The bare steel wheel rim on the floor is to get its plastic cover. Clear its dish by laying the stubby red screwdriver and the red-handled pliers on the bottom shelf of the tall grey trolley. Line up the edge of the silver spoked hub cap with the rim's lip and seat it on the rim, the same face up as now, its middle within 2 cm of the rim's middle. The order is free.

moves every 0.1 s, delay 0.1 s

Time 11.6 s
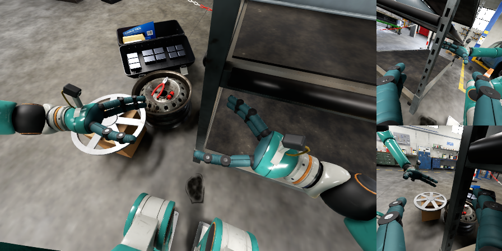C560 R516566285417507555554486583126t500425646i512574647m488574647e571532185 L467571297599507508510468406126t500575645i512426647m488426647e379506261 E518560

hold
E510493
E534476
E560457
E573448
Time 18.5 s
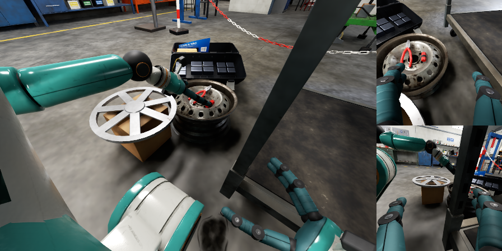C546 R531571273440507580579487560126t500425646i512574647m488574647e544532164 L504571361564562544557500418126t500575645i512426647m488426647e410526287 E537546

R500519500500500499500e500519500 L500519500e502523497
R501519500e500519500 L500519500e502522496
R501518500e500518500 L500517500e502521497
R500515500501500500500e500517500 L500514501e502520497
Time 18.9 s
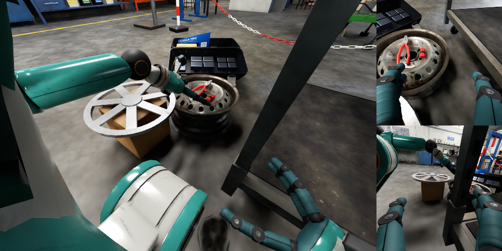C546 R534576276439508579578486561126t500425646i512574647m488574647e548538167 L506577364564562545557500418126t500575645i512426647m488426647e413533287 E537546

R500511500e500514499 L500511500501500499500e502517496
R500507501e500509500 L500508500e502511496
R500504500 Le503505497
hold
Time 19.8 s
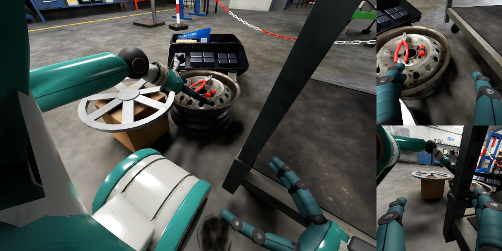C546 R532567276439507579578485561126t500425646i512574647m488574647e547529167 L505567364565561545557500418126t500575645i512426647m488426647e413525285 E537546

L506506536496498504500t500489500i500511500m500511500
L507508543496497506500t500491500i500511500m500511500
L508508547495496507500t500493500i500511500m500511500
L509508548495496506500t500494500i500511500m500511500
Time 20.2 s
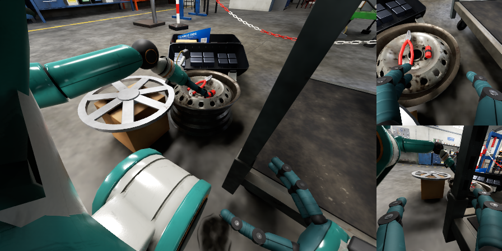C546 R532567277439507579578485561126t500425646i512574647m488574647e547529167 L507569379559567544560500420106t500562646i512439647m488439647e420527299 E537546

L509508549495497506500t500494500i500511500m500511500
L508508549495497507500t500494500i500511500m500511500
L508507549495497507500t500493500i500511500m500511500
L508507548496497506500t500492500i500504500m500504500
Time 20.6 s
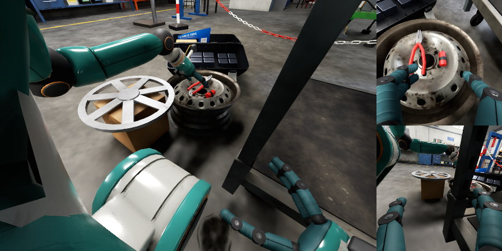C546 R532567276439507579578485561126t500425646i512574647m488574647e547529167 L511573400550576541564499423085t500555646i512453647m488453647e433526318 E537546

L508508547496496506500t500491500i500504500m500504500
L507508544496496506500t500491500
L505506536496497505500t500499500i500504500m500504500
L503504525497498504500t500490499i500513499m500513499
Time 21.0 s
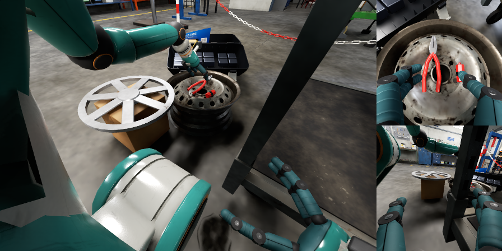C546 R532567276439507579578485561126t500425646i512574647m488574647e547529167 L514576420542583538568499427069t500545646i512459647m488459647e450519334 E537546

L502502513t500497500i500501500m500501500
Lt500488498i500506499m500506499
Lt500502500i500494500m500494500
L500501500
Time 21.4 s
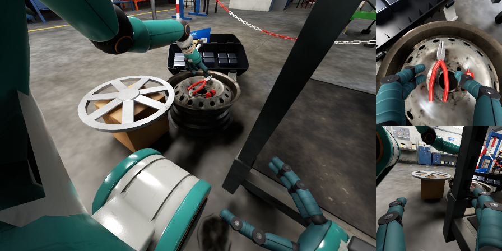C546 R532567276439507579578485561126t500425646i512574647m488574647e547529167 L515577427538585536569500428056t500538646i512465647m488465647e458514340 E537546

hold
hold
L502512500t500503500i500497500m500497500
L504524501500501500500
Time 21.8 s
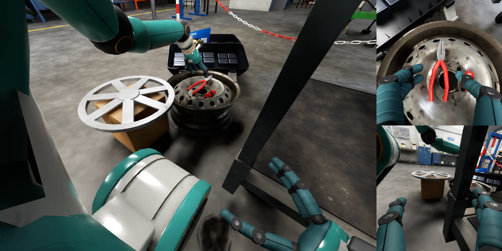C546 R532567276439507579578485561126t500425646i512574647m488574647e547529167 L515577427538585536569500428063t500541646i512461647m488461647e458515340 E537546

L504527501
L503524501
L501520500
L500516500t500496500i500504500m500504500
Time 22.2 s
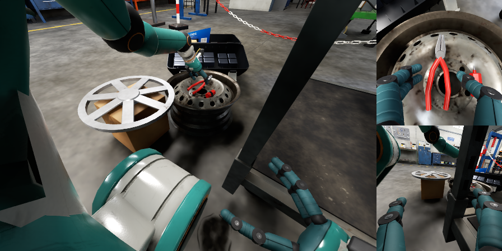C546 R532567276439507579578485561126t500425646i512574647m488574647e547529167 L516588427539585536568499427067t500543646i512459647m488459647e466514341 E537546

L500511500t500495500i500505500m500505500
L500506500t500495500i500505500m500505500
Lt500495500i500505500m500505500
Lt500495500i500505500m500505500
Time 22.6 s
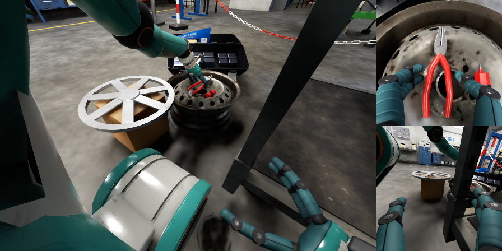C546 R532567276439507579578485561126t500425646i512574647m488574647e547529167 L516593427539585536568500427059t500539646i512462647m488462647e470512342 E537546

Lt500495500i500505500m500505500
Lt500495500i500505500m500505500
Lt500495500i500505500m500505500
Lt500495500i500505500m500505500
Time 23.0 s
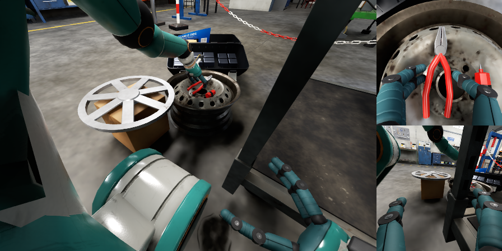C546 R532567276439507579578485561126t500425646i512574647m488574647e547529167 L516593427539585536568500427048t500533646i512468647m488468647e470512342 E537546

Lt500499500i500501500m500500499
Lt500488497i500508498m500509498
Lt500475492i500518495m500518495
Lt500467486i500525492m500525492
hold
Lt500468487i500526492m500526492
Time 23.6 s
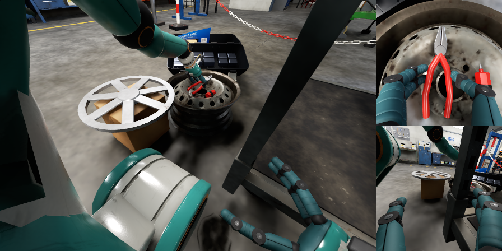C546 R532567276439507579578485561126t500425646i512574647m488574647e547529167 L516593427539585536568500427042t500529645i512471646m488470646e470512342 E537546

hold
Lm500527492
L501497501500501500500
L502487500500502500500
L503474498500502500500
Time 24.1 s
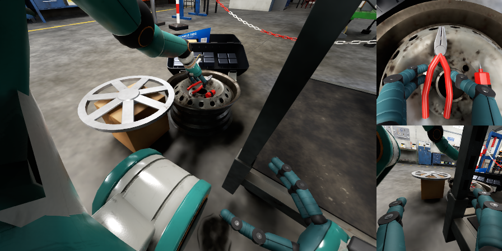C546 R532567276439507579578485561126t500425646i512574647m488574647e547529167 L517592427539585535568500426041t500529645i512470646m488470646e470512342 E537546

L504464494501504501500
L508459491501506501500e474503498
L514461485501508501500e479500499
L522466477501511501500e487502498
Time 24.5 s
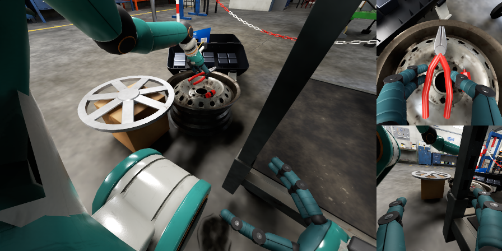C546 R532567276439507579578485561126t500425646i512574647m488574647e547529167 L519577424540585534563502422041t500529645i512470646m488470646e460515340 E537546

L529478470501514501500e495504496
L533489465501516501500e501505495
L536495462501516501500e505506495
L537498461501516501500
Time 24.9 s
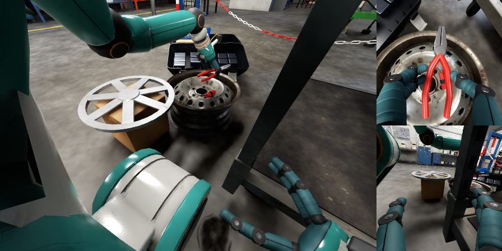C546 R532567276439507579578485561126t500425646i512574647m488574647e547529167 L532569410544586527545504411041t500529645i512470646m488470646e457516338 E537546

L537499461501516502500
L537499461501516502500
L536499461501516502500
L536500460501517501500
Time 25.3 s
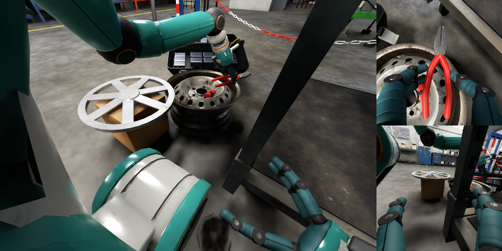C546 R532567276439507579578485561126t500425646i512574647m488574647e547529167 L548569393547587517522507403041t500529645i512470646m488470646e462518336 E537546

L536499461501516501500
L536499461501516502500
L536499461501516502500
L537498462501516501500
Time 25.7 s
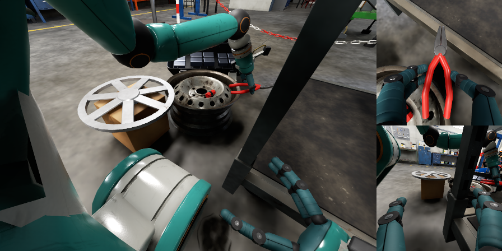C546 R532567276439507579578485561126t500425646i512574647m488574647e547529167 L564569376547588507498509400041t500529645i512470646m488470646e470520334 E537546

L536499462501516501500
L536499461501516502500
L537499461501516502500
L537499461501516502500
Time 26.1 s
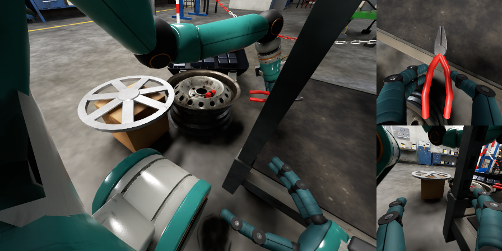C546 R532567276439507579578485561126t500425646i512574647m488574647e547529167 L580569359545589497474511404041t500529645i512470646m488470646e482519332 E537546

L536499461501516502500e534490493
L536500462501516501500e535488492
L534504464501515501500
L529510468502513501500
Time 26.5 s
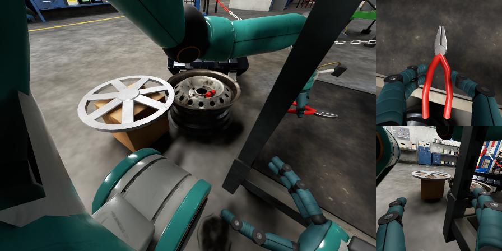C546 R532566276439507579578485561126t500425646i512574647m488574647e547529167 L596569342541590488451511413041t500529645i512470646m488470646e498515329 E537546

L521519478501509501500
L512527488501506501500
L505524494500503500500
L501517498t500477492i500520494m500521494
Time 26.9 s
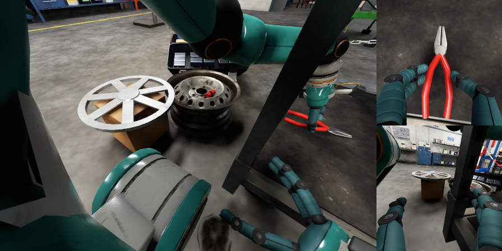C546 R532567276439507579578485561126t500425646i512574647m488574647e547529167 L604578333538591485440511421041t500529645i512470646m488470646e511511322 E537546

L500509501t500492498i500507499m500507499
Lt500501500i500499500m500499500
Lt500502500i500498500m500498500
Lt500503500i500497500m500497500
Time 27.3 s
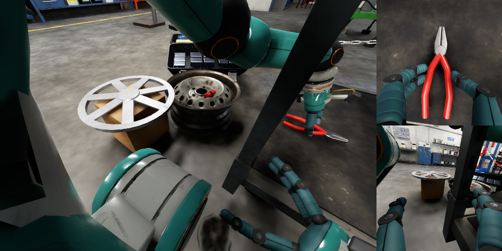C546 R532567276439507579578485561126t500425646i512574647m488574647e547529167 L604581334538591484440511421045t500530645i512469647m488468647e513510320 E537546

Lt500504501i500497500m500497500
Lt500511501i500493500m500492500
Lt500513501m500494500
L498503499t500513501m500497500
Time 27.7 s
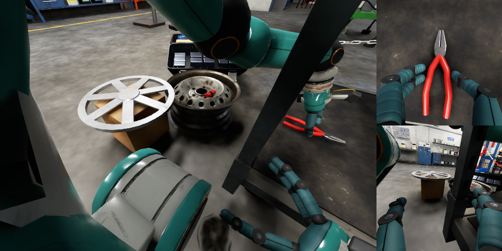C546 R532567276439507579578485561126t500425646i512574647m488574647e547529167 L605581333539591484440512421053t500533645i512464647m488463647e513510320 E537546

Lt500511501
Lt500509501
hold
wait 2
L495492502500498500500
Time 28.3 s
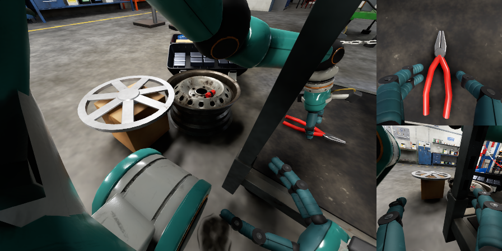C546 R532567277439507579578485561126t500425646i512574647m488574647e547529167 L605581333539591484440511421064t500542646i512461647m488461647e513510321 E537546

L490479506500495500500t500499500i500504500m500504500
L483471515499490498500t500490500i500505500m500505500
L476474522497486497500t500489500i500505500m500505500
L469484528496484496500t500489500i500505500m500505500
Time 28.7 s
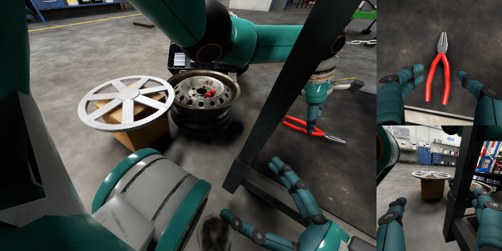C546 R532566276439507579578485561126t500425646i512574647m488574647e547529167 L601573336541590487447512416061t500542646i512464647m488464647e505513324 E537546

L467493530496483496500t500495500i500505500m500505500e458514511
L466499532496482496500t500499500i500501500m500501500e459512508
L466500532496481495500t500492498i500507499m500507499
L465500531496482496500t500499500i500501500m500501500
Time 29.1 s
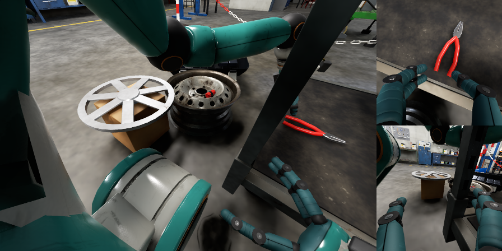C546 R532566276439507579578485561126t500425646i512574647m488574647e547529167 L587568349549587493471509405047t500533646i512468647m488468647e487520329 E537546

L466501531496482496500t500493498i500505499m500505499
L467501531497482496500t500502500i500499500m500499500
L466501531497482496500
L466500531496482496500t500503501
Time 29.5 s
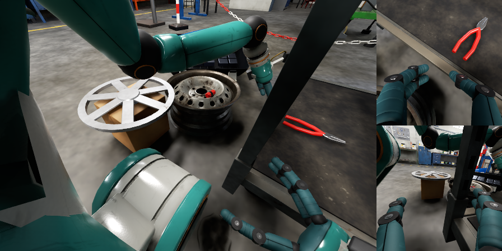C546 R532567276439507579578485561126t500425646i512574647m488574647e547529167 L572569363555583503498505400039t500528645i512472646m488472646e472524329 E537546

L466500531496481496500
L466500531496481496500
L467501531497482495500
L467502531497482496500
